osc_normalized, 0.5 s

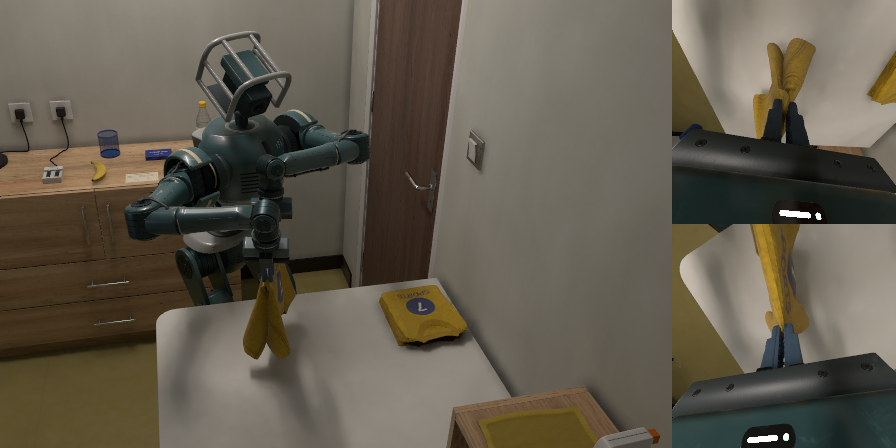R 440 -284 1071, -15 15 -98, 72 69 -1, 4. L 335 -168 1075, 15 -13 -98, 71 71 2, 7. Base. Camera 1489 -1240 2077, -56 65 -51, 74 67 3

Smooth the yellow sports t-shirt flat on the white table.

[0.000, 0.000, 0.000, 0.000, 0.000, 0.000, 0.99, 0.000, 0.000, 0.000, 0.000, 0.000, 0.000, 0.88, 0.000, 0.000, 0.000]
